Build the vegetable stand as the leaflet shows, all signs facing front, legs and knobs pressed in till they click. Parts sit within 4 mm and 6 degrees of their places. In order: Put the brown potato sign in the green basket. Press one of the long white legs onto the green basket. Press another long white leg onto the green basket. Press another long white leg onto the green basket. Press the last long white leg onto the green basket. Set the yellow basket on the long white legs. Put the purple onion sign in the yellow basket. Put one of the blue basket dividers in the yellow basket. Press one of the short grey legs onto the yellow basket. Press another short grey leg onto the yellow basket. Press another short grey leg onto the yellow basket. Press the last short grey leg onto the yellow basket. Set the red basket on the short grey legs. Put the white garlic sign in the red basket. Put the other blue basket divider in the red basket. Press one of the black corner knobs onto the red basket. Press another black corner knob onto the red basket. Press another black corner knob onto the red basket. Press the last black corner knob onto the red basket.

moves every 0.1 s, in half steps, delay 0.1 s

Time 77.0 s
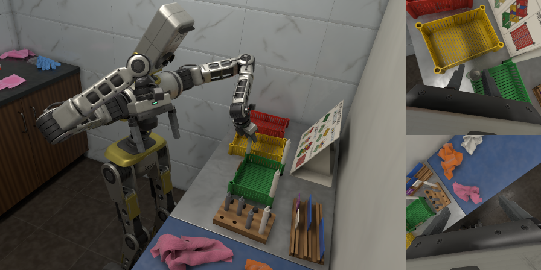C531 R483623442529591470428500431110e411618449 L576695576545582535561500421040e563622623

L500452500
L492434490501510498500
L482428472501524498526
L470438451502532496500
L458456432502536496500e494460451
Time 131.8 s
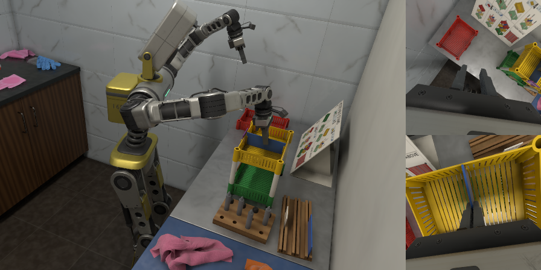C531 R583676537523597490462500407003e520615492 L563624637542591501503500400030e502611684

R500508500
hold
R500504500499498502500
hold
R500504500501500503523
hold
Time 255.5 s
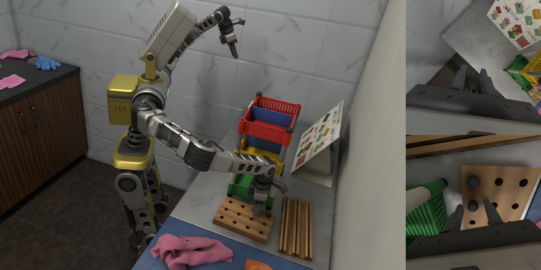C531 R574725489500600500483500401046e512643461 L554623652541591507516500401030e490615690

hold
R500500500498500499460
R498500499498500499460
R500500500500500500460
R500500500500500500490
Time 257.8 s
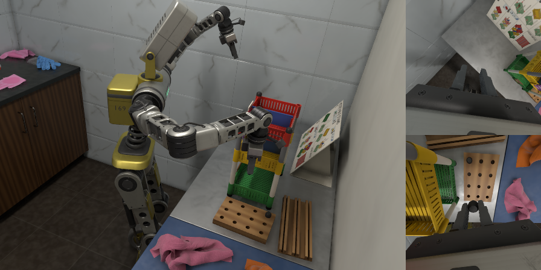C531 R559670490500600500486500401022e498624452 L553623652541591507516500401030e490615690

R483404532
R487406538500498500500
R491408544
R493410548e516442536
R494412550501498503500e507426543
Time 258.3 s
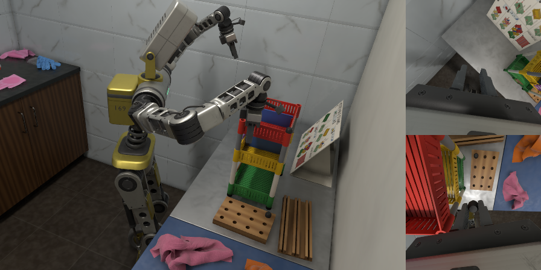C531 R555644501500600500487500401022e502612459 L554623652541591507516500401030e490615690

R491412553e497418549
R486418560e494424552
R483434560e491436549
R487486542e494468523
R493534521
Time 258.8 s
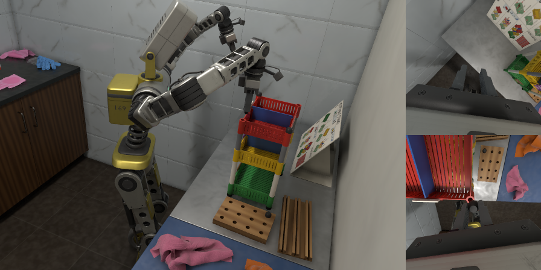C531 R552627516500600500488500401022e500595471 L553623652541591507516500401030e490615690

R497536505
hold
hold
hold
R500502500
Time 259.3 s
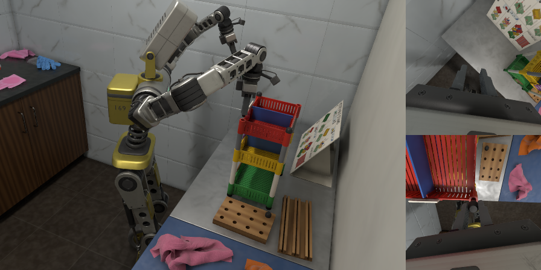C531 R551631517499600500488500401022e501596469 L553623652541591507516500401030e490615690

R500506500499500497500
R499508502
R497510503
R497512501
R500512500
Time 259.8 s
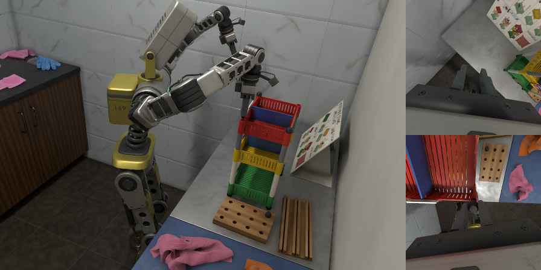C531 R551634517501600500488500401022e500597468 L553623652541591507516500401030e490615690

R500510500
R500510500
R500512500
R500512500
R500510500
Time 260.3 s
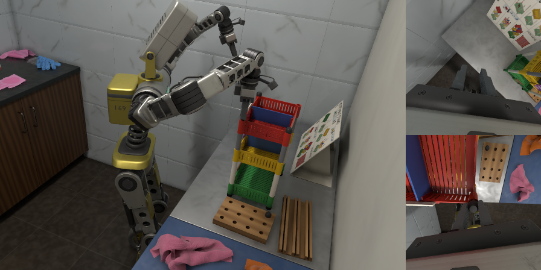C531 R551637517500600500488500401022e501598468 L553623652541591507516500401030e490615690

R500510500
R500512500
R500512500
R502512501
R502516501
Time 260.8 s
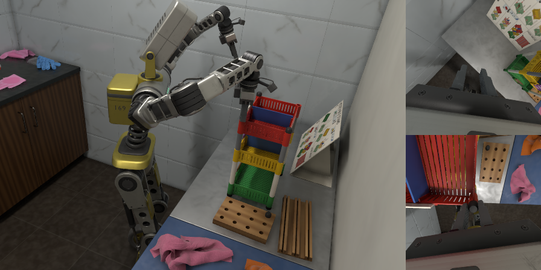C531 R551638517501600500488500401022e501599467 L553623652542591507516500401030e490614690

R502522501
R500526500
R502530501
R503502499500500500500
R502500501499498502500
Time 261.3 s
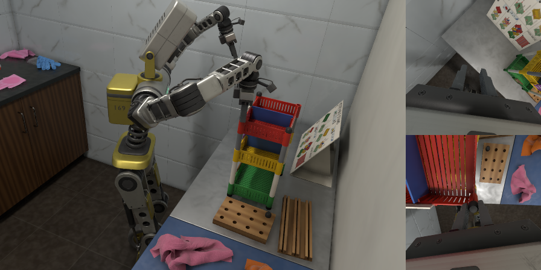C531 R551639517502600500488500401022e501599467 L553623652542591507516500401030e489615690

hold
hold
hold
hold
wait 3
R500500500499500502524
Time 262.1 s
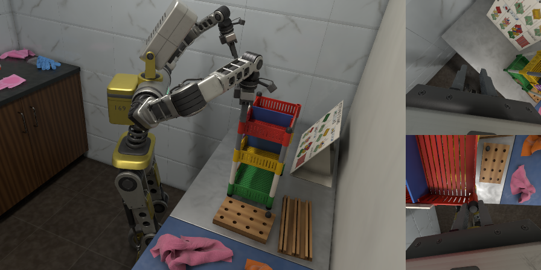C531 R551639517502600500488500401022e501599467 L553623652541591507516500401030e490615690

hold
hold
hold
hold
R500478500
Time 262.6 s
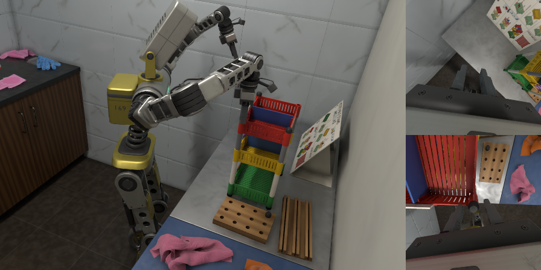C531 R551639517501600499488499401046e501599467 L553623652541591507516500401030e490615690

R498452495
R493464464501500489500
R488498426497502477526
R494532409496502470500
R504554416495502467500
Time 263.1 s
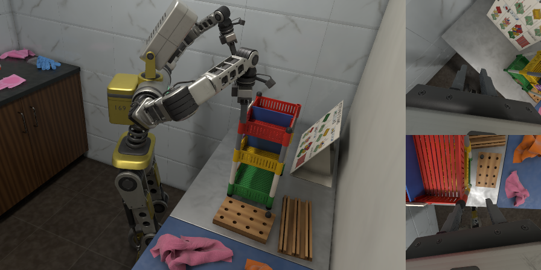C531 R550635504516599499488501401073e491603457 L553623651541591507516500401030e490615690

R520576432493504468500e449562443
R546616438489506471500e465564457
R515508491500500504500
R522508495497502507500
hold
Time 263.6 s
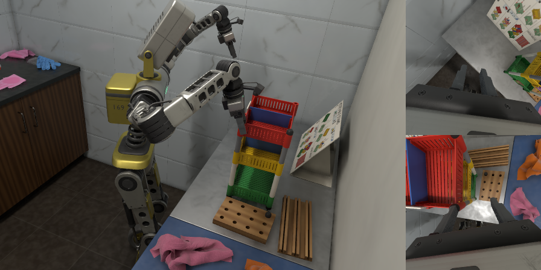C531 R549635499534593510493513401073e482612449 L553623652542591507516500401030e489615690

R511514496
hold
R501510498
R503510499
R501508498
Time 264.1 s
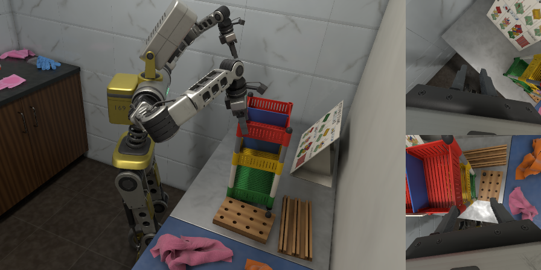C531 R551635498535594506490510401073e483611449 L553623652542591507516500401030e490614690

R501506498
R501504498
R500502500
R500500500
hold
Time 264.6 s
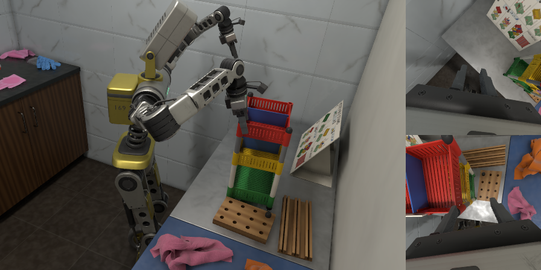C531 R551635498534594504490508401073e483610450 L553623652541591507516500401030e490614690

R500502500
hold
hold
hold
hold
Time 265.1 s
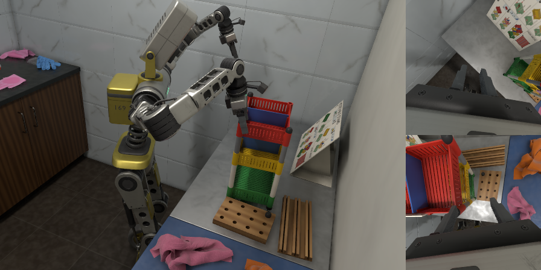C531 R551635498534594504490508401073e484610450 L553623652541591507516500401030e490614690

hold
hold
hold
hold
hold
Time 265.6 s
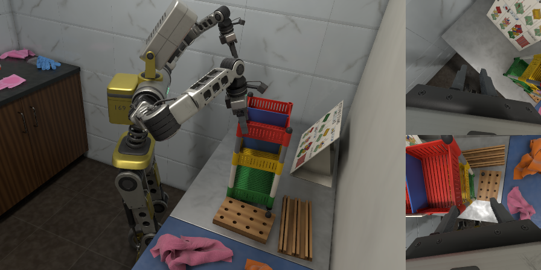C531 R551635498534594504490508401073e484610450 L553623652541591507516500401030e490614690

R495488473488500501500
R493478448481498502500
R504502449487488499500
R519538463494480495500
R535572481498476495500
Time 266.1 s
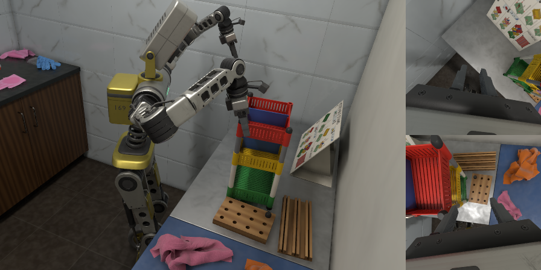C531 R552636488535594498498499400072e481614448 L553623652541591507516500401030e490614690

R543592498501474494500e498536486
R543598502501474494500e499532488
R543596498501476494500e502530492
R544598491501476494500
R544598490503474493500
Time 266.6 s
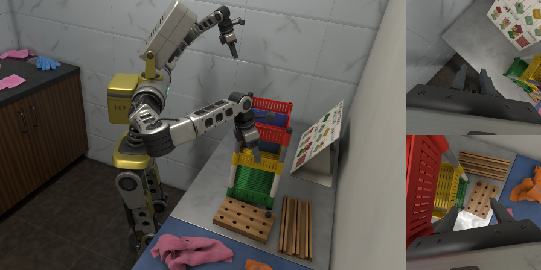C531 R564663487539592507522498402072e482623445 L553623652541591507516500401030e490614690

R543596487503474493500
R543594487503476495500
R546594486503476495500
R548596487503474493500e532518508
R549594485503476493500e536514512
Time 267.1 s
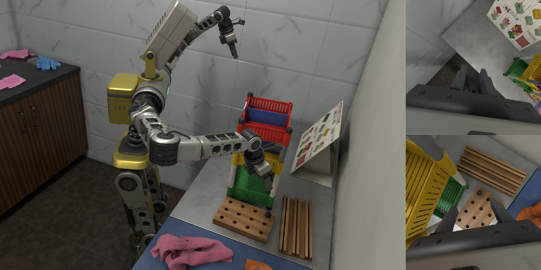C531 R576690483540589520545499411072e488630446 L553623652541591507516500401030e489614690

R547590484503476493500
R533582491504482495500
R515570496503488497500
R505540498501494498500
R502512501
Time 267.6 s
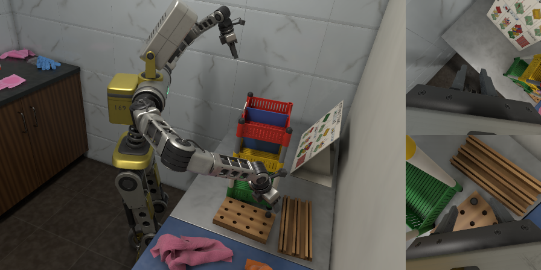C531 R583710481540588528558499419072e496636449 L554623652541591507516500401030e490614690

hold
R500500500
R502504501500500500474
R506524505501500498500
R511546509
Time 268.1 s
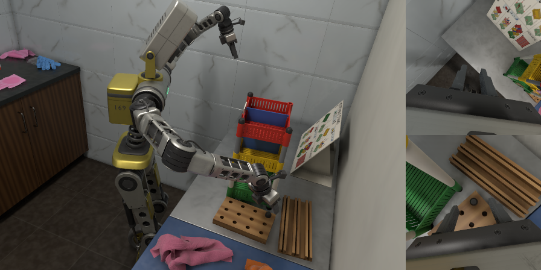C531 R584712482540587528558499419046e497637449 L553623652541591507516500401030e489614690

R513554510
R513548510503500499500
R509536509
R506526505
R503514503
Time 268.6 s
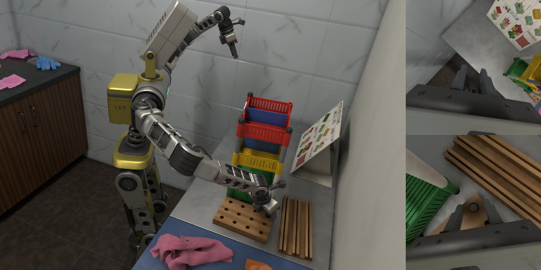C531 R587723484541587529558500419046e503642453 L553623652541591507516500401030e490614690

R500504500500502500500
hold
R498502499500500500460
R498502499500500500460
R500502500500500500460
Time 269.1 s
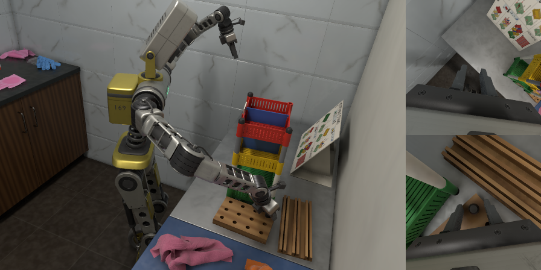C531 R587724484541586529558500418023e502642453 L553623652541591507516500401030e490614690

R500502500500500500477
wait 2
R500474500
R500442500
R500414500e484460491
R500402500
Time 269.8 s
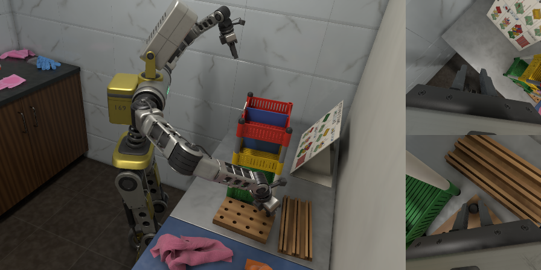C531 R587715484541586529558500418023e500637451 L554623652541591507516500401030e489614690

R499396497
R497398497
R498398495
R498398495500502500500
R498398495500506500500
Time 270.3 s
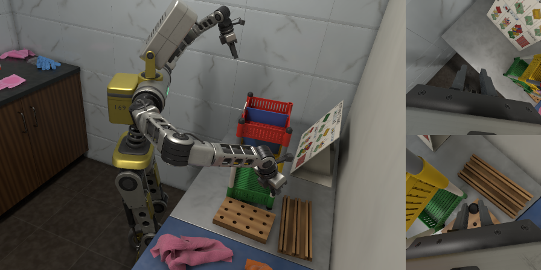C531 R586687483541586529557500418023e494629449 L553623652541591507516500401030e489614691

R496398494500506500500e490466502
R496398494500506500500
R498398495500508500500
R500400500500508500500
R501400503500508500500
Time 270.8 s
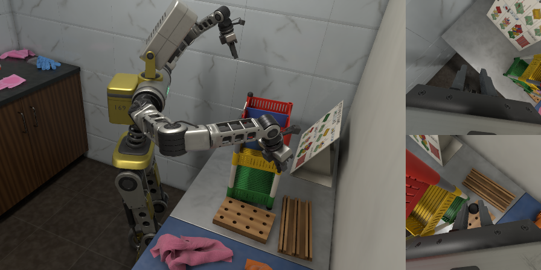C531 R585661482543586526552500415023e492622449 L553623652541591507516500401030e490614690

R502398505499508502500
R502398510500508500500e517452525
R507404523500506500500e516450532
R512412536500506500500e524452538
R520428558500508500500e532454546
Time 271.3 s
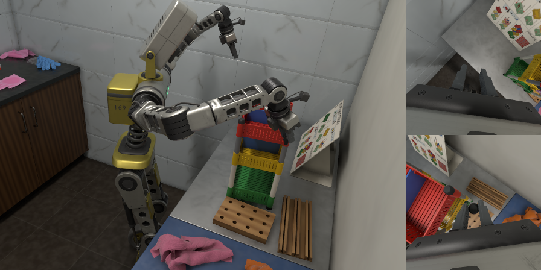C531 R586631485545586523546500411023e497608458 L553623652542591507516500401030e489614690

R525444575500508500500
R528466588500508500500
R531482596501508498500
R531492596501508498500
R528496597500506500500
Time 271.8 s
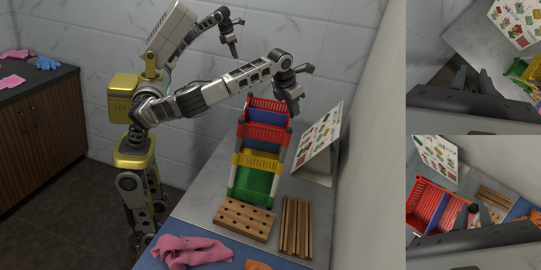C531 R593620508546586520539500408023e507599473 L553623652541591507516500401030e489614690

R528498597500506500500
R530498597500508500500
R528500597501508498500e530484578
R525502598499508497500e527488581
R525504598499508497500e529496586
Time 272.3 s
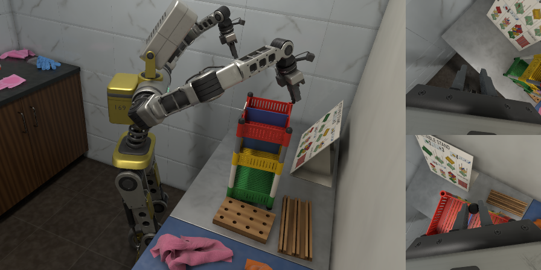C531 R600619533547587517533500405023e515595489 L554623652541591507516500401030e490614690

R525512598500506500500e529504590
R525522595500504500500
R521532584500504500500
R515540553 L500500500
R507542523
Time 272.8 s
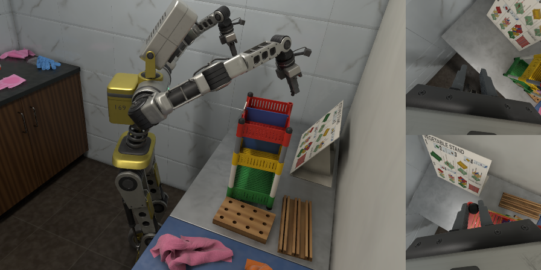C531 R607624559548587513527500404023e523598513 L554623652541591507516500401030e489614690

R502526505
hold
hold
hold
hold
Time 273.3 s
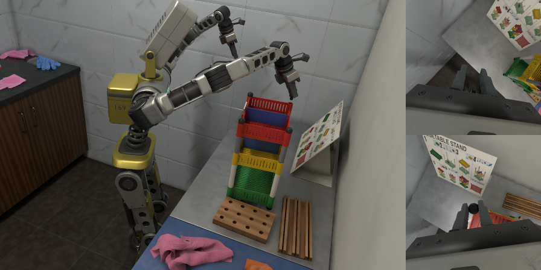C531 R608630562548586513527500404023e524599514 L554623652541591507516500401030e489614690

hold
R498500499
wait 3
R501502498
R502506496501500498500
R500510496
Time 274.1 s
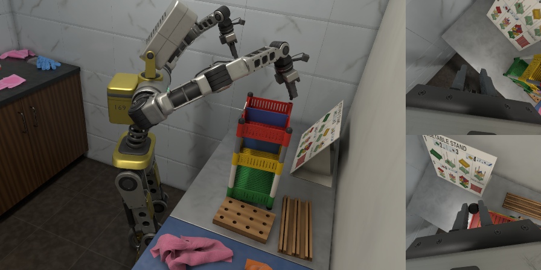C531 R607630562549586513527500404023e524599513 L553623652541591507516500401030e489614690

R500510496
R501510498
R500512500
R500512500
R500512500
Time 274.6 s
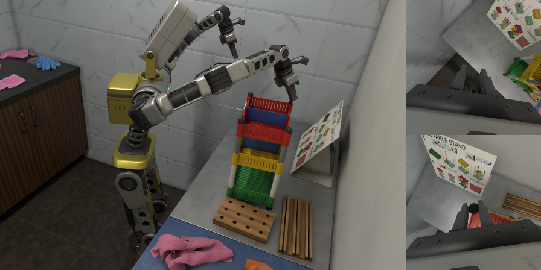C531 R607633561549586514527500404023e524600511 L554623652541591507516500401030e489614690

R500512500
R501512498
R499514497
R499512497
R501510498
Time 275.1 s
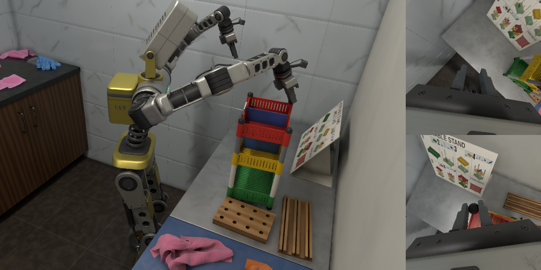C531 R607636561549586514527500404023e524601509 L554623652541591507516500401030e489614690

R501512498
R500512500
R500514500
R501520498
R501524498
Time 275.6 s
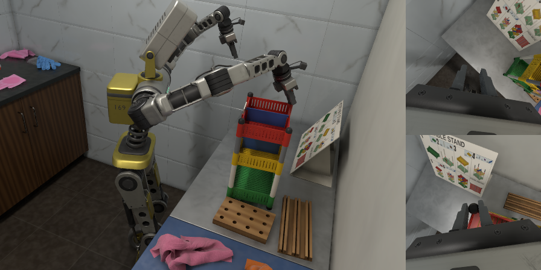C531 R608637561550585514527500404023e524601508 L553623652542591507516500401030e489614690

R501530498
R501534498
R501538498
R503502499499500502500
R501502498498500504500
